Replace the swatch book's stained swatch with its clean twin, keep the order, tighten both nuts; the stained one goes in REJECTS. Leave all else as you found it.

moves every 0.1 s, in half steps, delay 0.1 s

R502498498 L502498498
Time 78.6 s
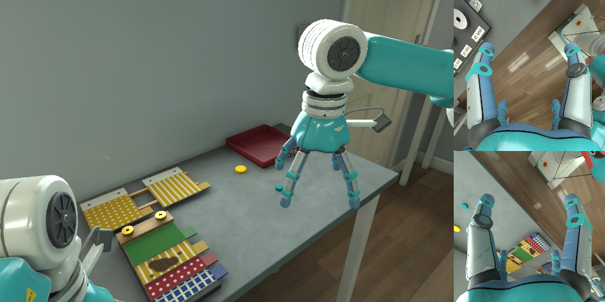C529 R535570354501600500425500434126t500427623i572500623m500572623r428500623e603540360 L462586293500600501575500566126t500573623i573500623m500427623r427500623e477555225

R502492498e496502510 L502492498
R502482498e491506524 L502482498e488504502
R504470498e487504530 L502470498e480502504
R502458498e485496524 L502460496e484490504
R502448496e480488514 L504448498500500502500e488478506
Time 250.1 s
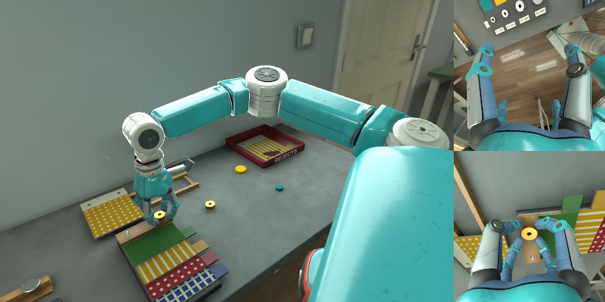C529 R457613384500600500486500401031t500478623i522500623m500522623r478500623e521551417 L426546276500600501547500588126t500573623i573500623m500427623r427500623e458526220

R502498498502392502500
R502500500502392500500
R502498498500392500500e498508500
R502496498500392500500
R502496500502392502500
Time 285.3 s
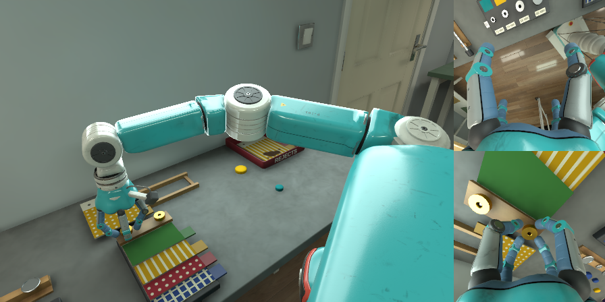C529 R441613372500600500421500438031t500478623i522500623m500522623r478500623e509555395 L426546276500600500547500588126t500573623i573500623m500427623r427500623e458526220

R502498498502392502500
R502498500500392500500e500504504
R502496500500392500500
R502496498500392500500
R502498498500392500500e498502500
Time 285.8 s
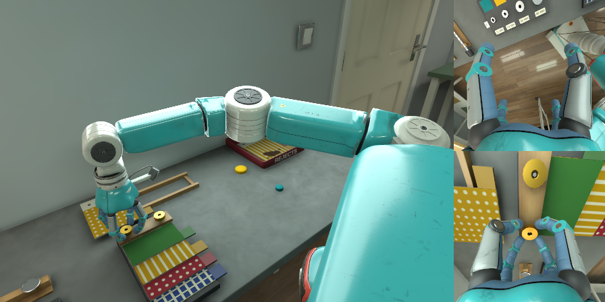C529 R441612372500600500502500400031t500478623i522500623m500522623r478500623e509556396 L426546276499600501547500588126t500573623i573500623m500427623r427500623e458526220

R500498500502392500500
R502496500502392502500
R502496498500392500500
R502496500500392500500e502502502
R502498500500392500500
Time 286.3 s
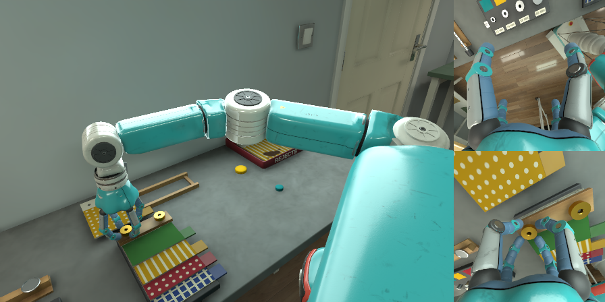C529 R441612372500600500586500450031t500478623i522500623m500522623r478500623e509557396 L426546276500600501547500588126t500573623i573500623m500427623r427500623e458526220

R502496500500398500500
R502498498500436500500
hold
hold
hold
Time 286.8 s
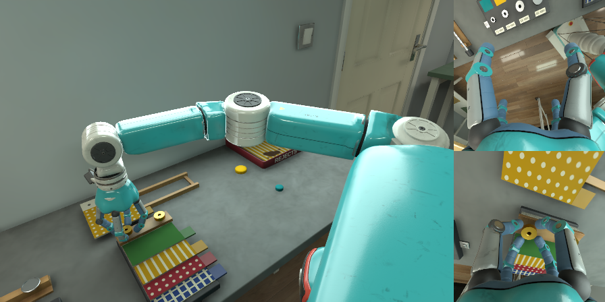C529 R441612372500600500599500516031t500478623i522500623m500522623r478500623e509558396 L426546276500600501547500588126t500573623i573500623m500427623r427500623e458526220

R500496500500502502500t500506500i495500500m500495500r505500500
R500496500500506502500
R502496500500518500500t500506500i495500500m500494500r506500500
R502496500500536500500t500506500i495500500m500494500r506500500
R502496498500566500500t500501499i494500499m500499499r501500499e500492498
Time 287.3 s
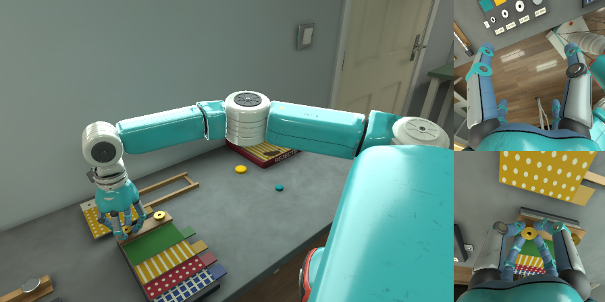C529 R441612372500600500600500506022t500482624i518500624m500518624r482500624e509558396 L426546276500600501547500588126t500573623i573500623m500427623r427500623e458526220

R502498500500592500500t500506497i492500496m500492496r508500496
R502498500500604500500t500511494i485500492m500484492r515500492
R502498498500606500500m500484492
R502496498498606500500e500492498 Le502500500
R502496500498608500500
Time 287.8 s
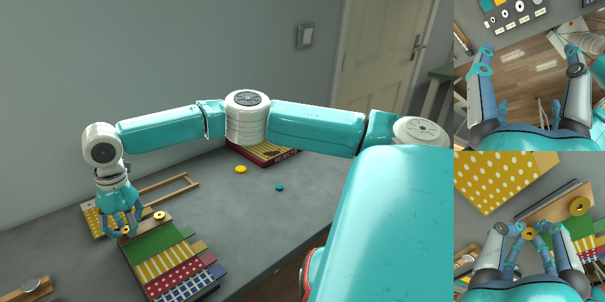C529 R441612372500600500568500426019t500484623i516500623m500516623r484500623e509557396 L426546276500600500547500588126t500573623i573500623m500427623r427500623e458526220

R502496500500608500500m500486493
R500496498500606500500
R502496500500606500500e500492496 Le500500500
R502496500500608500500
R502496500500608500500
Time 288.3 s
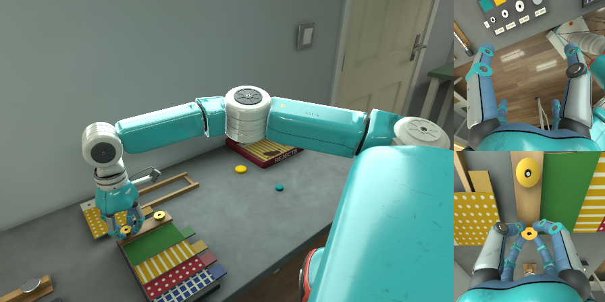C529 R441612372500600500473500404019t500484623i516500623m500516623r484500623e509556395 L426546276500600501547500588126t500573623i573500623m500427623r427500623e458526220

R502496500498606500500e502492498
R500496500498606500500
R500496500500606500500
R502496500500606500500i485500492m500485492r515500492
R502496500500608502500i486500493m500486493r514500493e502490502
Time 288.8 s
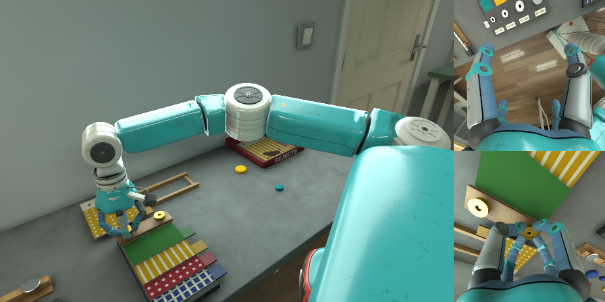C529 R441612372500600500404500471019t500484623i516500623m500516623r484500623e509554395 L426546276500600501547500588126t500573623i573500623m500427623r427500623e458526220

R502496500500608502500
R502496500498606500500
R500496500498606500500e498494494
R502496500500608500500
R502496500500606500500
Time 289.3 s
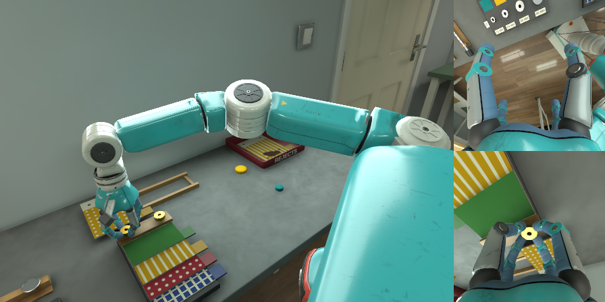C529 R441613372500600500425500566019t500484623i516500623m500516623r484500623e509552394 L426546276500600500547500588126t500573623i573500623m500427623r427500623e458526220

R502496500500606500500t500511495i485500492m500485492r515500493e502490496
R502496500500606500500
R502498498500606500500
R502496498498608502500e498488496
R502496498498608502500
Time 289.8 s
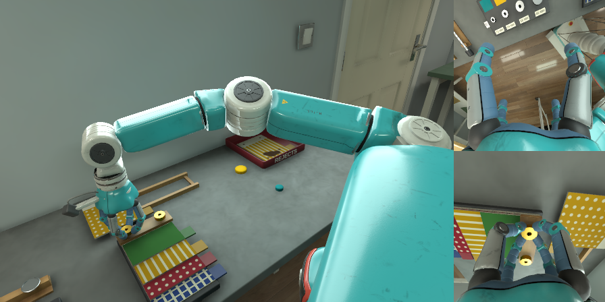C529 R441613372500600500516500599019t500484623i516500623m500516623r484500623e509551393 L426546276500600501547500588126t500573623i573500623m500427623r427500623e458525220

R502498498500606500500
R502496498500598500500
R502496498500562500500
R502496498500522500500
hold
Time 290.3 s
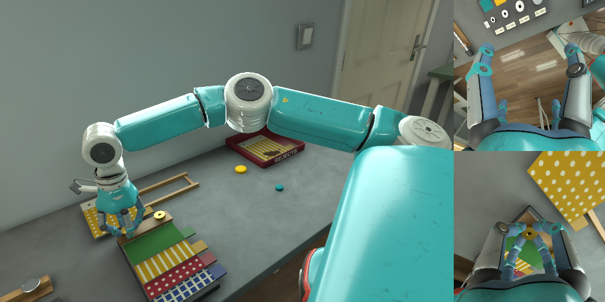C529 R441613372500600500581500559019t500484623i516500623m500516623r484500623e510548392 L426546276500600501547500588126t500573623i573500623m500427623r427500623e458526220

hold
R502496498500490500500t500505498i492500497m500492497r508500497
R502496498500476500500t500499500i499500500m500499500r501500500
R502496498500442500500t500499500i501500500m500501500r499500500e500498498
R502498498500410500500t500497500i502500500m500503500r497500500
